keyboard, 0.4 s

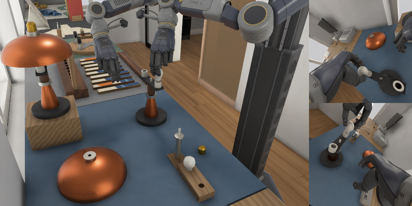R -159 385 859, 0 100 1, 42 1 -91, 55, tips 15 12 124, 24 81 125, 7 81 125, -10 40 66, -21 39 60. L 14 336 797, 0 100 -1, 24 1 97, 27, tips 15 -26 124, 24 -67 125, 6 -67 125, -9 -40 60, -21 -40 54. Base. Camera 1348, 0 51 86, 100 0 0

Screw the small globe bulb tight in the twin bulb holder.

R> x1 L> d1 f1 e22 x15 thumb 0 -1 0 ring -1 -1 -1 little 0 -1 -1
